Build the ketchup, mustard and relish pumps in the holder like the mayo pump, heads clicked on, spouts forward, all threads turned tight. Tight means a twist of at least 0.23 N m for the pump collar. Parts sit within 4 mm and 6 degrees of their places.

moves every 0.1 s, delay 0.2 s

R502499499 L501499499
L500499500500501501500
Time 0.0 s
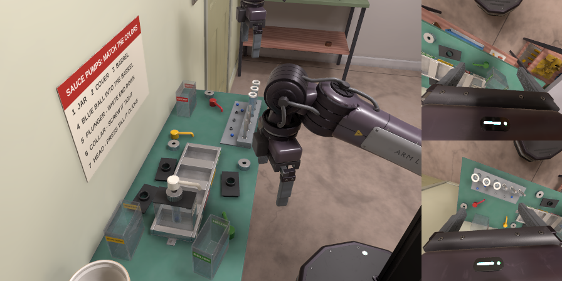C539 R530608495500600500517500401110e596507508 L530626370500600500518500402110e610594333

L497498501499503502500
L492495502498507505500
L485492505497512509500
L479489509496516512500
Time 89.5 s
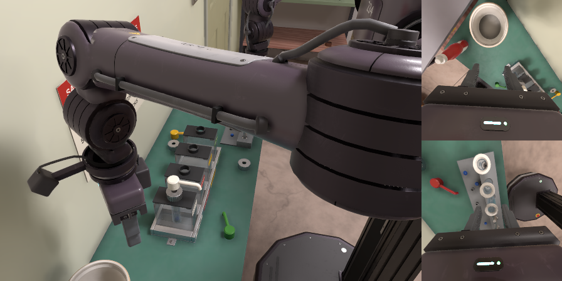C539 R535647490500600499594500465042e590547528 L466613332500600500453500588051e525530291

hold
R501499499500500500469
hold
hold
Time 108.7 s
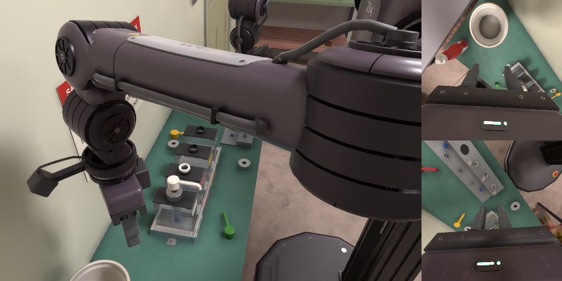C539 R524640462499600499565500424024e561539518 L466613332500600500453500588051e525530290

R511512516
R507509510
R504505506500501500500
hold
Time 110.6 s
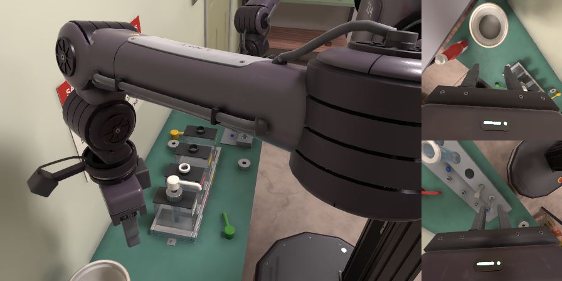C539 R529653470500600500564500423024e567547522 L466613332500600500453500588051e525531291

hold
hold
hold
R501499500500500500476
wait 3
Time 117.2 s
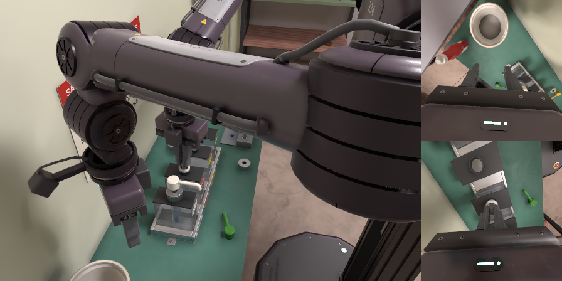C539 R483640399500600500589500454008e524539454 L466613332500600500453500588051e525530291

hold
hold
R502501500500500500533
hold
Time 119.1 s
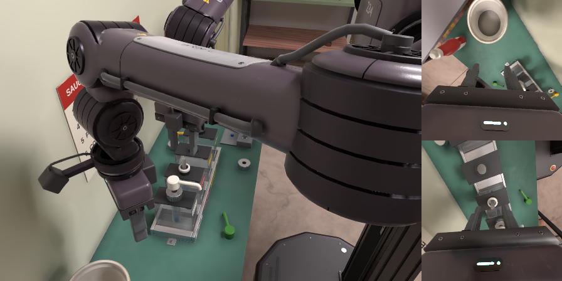C539 R484629403500600500590500457041e526531461 L469615338500600500448500586051e524531291

R509508546500489500500 L525512542500488500500e485498516
R509512550500488500500 L526513544500488500500e483500519
R509514551500487500500 L527513544501488500500e482502522
R509514550500487500500 L527513544501487500500
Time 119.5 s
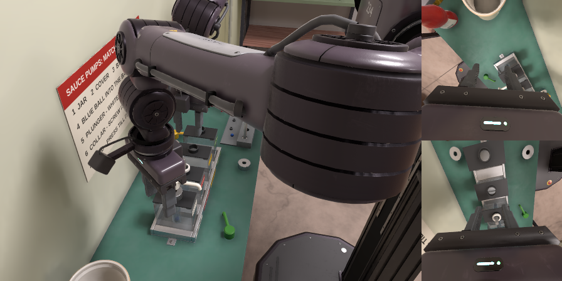C539 R486629418500600500595500469041e529528472 L478619352499600499436500577051e520531295

R510513549500487500500 L527514543500487500500
R510514550500487500500e515509534 L526515543500488500500
R509514551500487500500e516516535 L525517543501488500500
R509515551500487500500e518517534 L525518542501488500500
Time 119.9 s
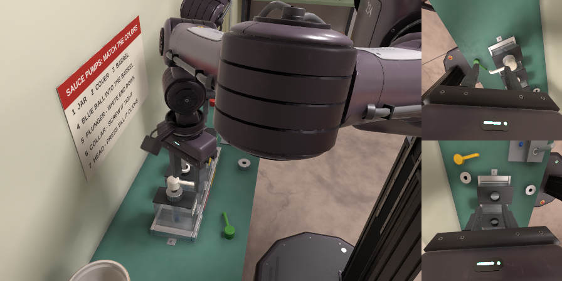C539 R490636440500600499599500489041e535528488 L489626372499600499423500564051e512532306

R509515551500487500500e520516531 L525519542500488500500
R509514550501487500500e522521531 L525521541500488500500
R509514550501487500500e523519528 L525521540501488500500
R509513550500487501500e523515523 L525521540501488500500
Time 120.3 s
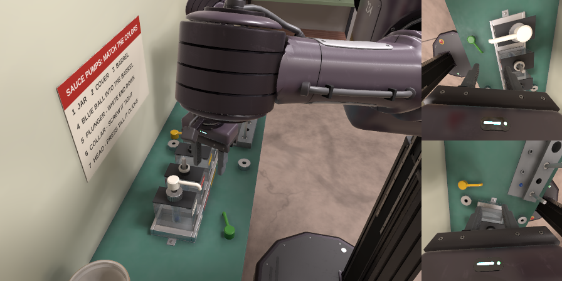C539 R493642463500600499600500509041e544534503 L500634390500600499413500549051e503536323

R509513549500487501500e522516520 L524523539500488500500
R509514548500487500500e520519517 L524524538500489500500
R508514548501487500500e517514513 L523524537501489500500
R508514547501487500500e516512511 L522524535501489500500
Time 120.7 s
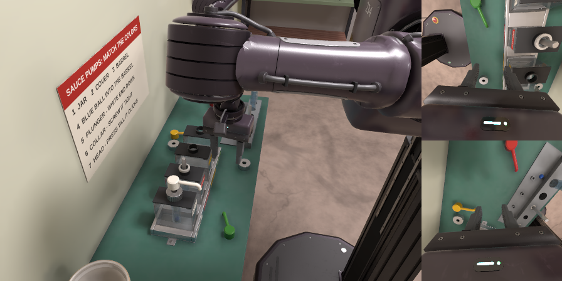C539 R497649485500600499596501528041e555542515 L511644408500600499405500532051e499544343

R507514541500488500500e512512508 L519524530500491500500
R507514534500490500500e508512505 L516523524500493500500
R505514525501493501500e503507502 L512520518501495501500
R504514518501495501500e500508501 L508517512501496500500
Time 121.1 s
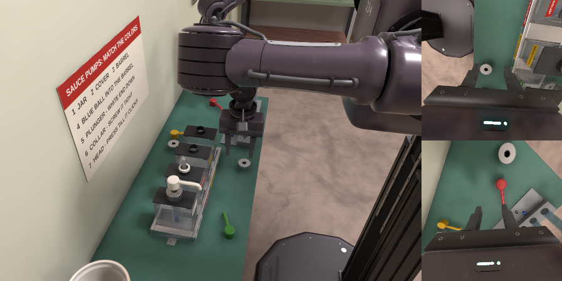C539 R501656506500600499589500546041e563548521 L520655424500600499401500517051e501554361

R502510511500497500500e498511500 L505513507
R502507506500498500500e498510500 L503509504500499500500
R501503502 L502504502
L501500500
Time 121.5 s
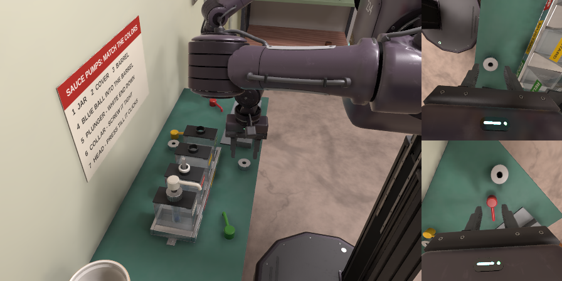C539 R502662515500600499585500553041e565551522 L524663431500600500401500510051e503560369

hold
hold
R501499499
hold
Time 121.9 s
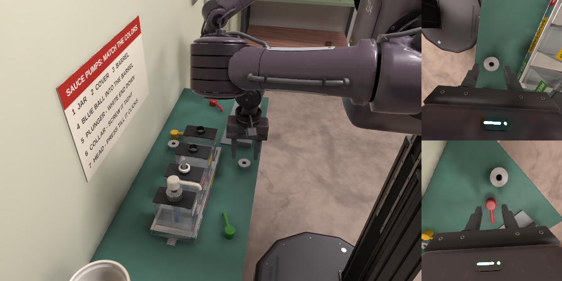C539 R503663516500600499584501554041e565552522 L525664431500600499400500510051e504561370

R501499498 L501499498
R501499497
L500499498
hold
hold
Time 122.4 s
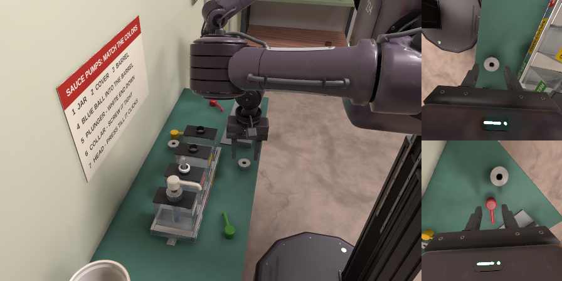C539 R503663516500600499584501554041e565552522 L525664431500600500401500510051e504561369

hold
L501504499
L502510499501499501500
L502514499
L501516499500500500500
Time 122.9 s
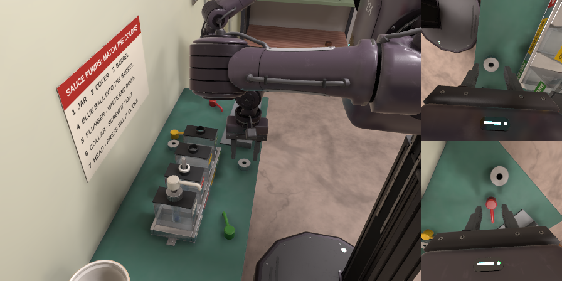C539 R503663516500600499584501554041e565552522 L524665431500600500400500510051e504561369

L500513499
L501508499
L501503499
hold
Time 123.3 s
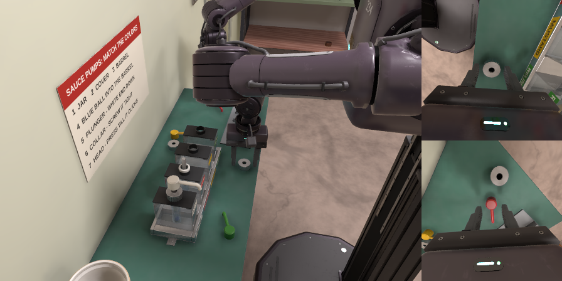C539 R503663516500600499584501554041e565552522 L525672431500600500400500509051e505566370

hold
L500500499500500500480
hold
L501499499
hold
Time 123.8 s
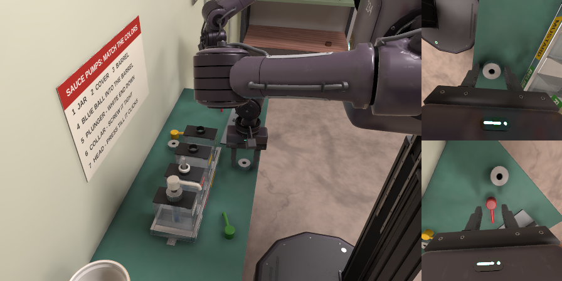C539 R503663516500600499584501554041e565552522 L525672431500600500400500509051e505566370

hold
hold
L500496498
L500491498500500500494
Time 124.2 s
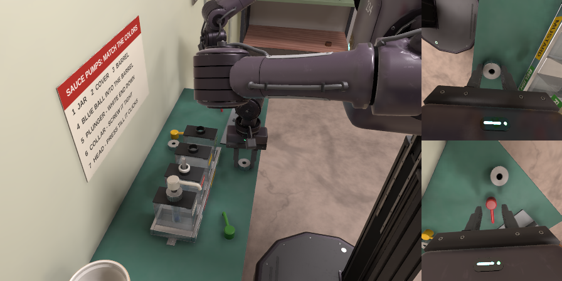C539 R503663516500600499584501554041e565552522 L525672431500600500400500509036e505566370

L500483498
L499475497500499500500
L495467495500498500500e494480491
L489461491500497500500e493475487
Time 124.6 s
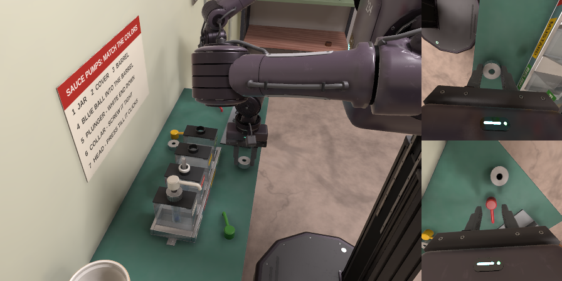C539 R503663516500600499584501554041e565552522 L524667431500600500400500509036e503562368

L484458485500495500500e492475478
L478459481500494500500e492473473
L473462478500493500500e496466475
L470466475500491500500e498465472
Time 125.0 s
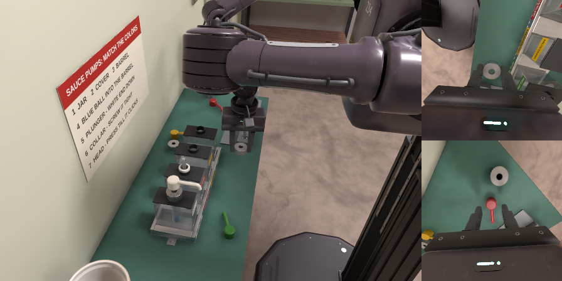C539 R503663516500600499584501554041e565553522 L520652427500600500400500504036e501554362

L468470473500490500500e501467471
L466473472500490500500e503473471
L466476472500491500500e503483471
L468479473500491500500e503489474
